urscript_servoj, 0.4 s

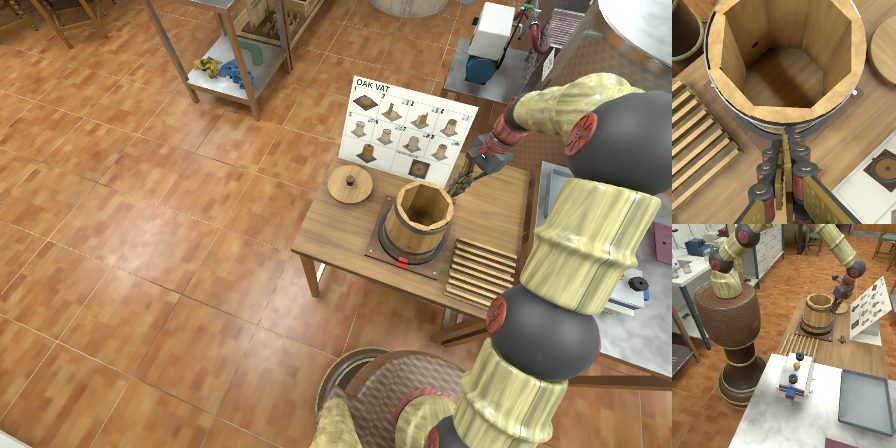R joints -12 52 -12 93 13 61 32, 630 184 990, -26 15 -96, 47 88 1, 0. Torso joints 293. Base. Camera 29 224 1763, 37 23 -90, 53 -85 0
servoj([-0.2102, 0.9007, -0.2058, 1.6222, 0.2289, 1.0574, 0.5662])
rq_move(255)
set_torso([0.293])
set_base([0.000, 0.000, 0.0000])

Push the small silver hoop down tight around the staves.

servoj([-0.2429, 0.7816, -0.2021, 1.7154, 0.1690, 1.0021, 0.6344])
set_base([0.000, 0.000, -0.0002])
